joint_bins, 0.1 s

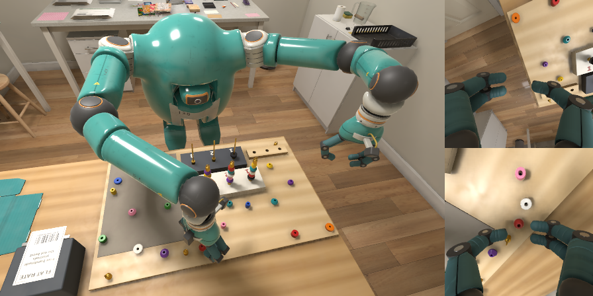R joints 116 35 -82 55 97 -86 8, 643 -69 43, 1 0 -100, 80 61 1, 34, tips 0 -26 129, 12 25 131, -12 25 131. L joints 108 78 -61 86 -83 104 -80, 557 332 172, 0 2 -100, -42 -91 -1, 37, tips 0 28 129, 12 -26 131, -12 -26 130. Torso joints 379. Base. Camera 840 -95 622, -65 20 -74, 24 97 5

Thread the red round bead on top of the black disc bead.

125 127 128 128 126 130 128 50 128 128 128 128 128 128 128 128 128 128 128 128 128 128 128 128 75 128 128 128 128 128 128 128 128 128 128 128 128 128
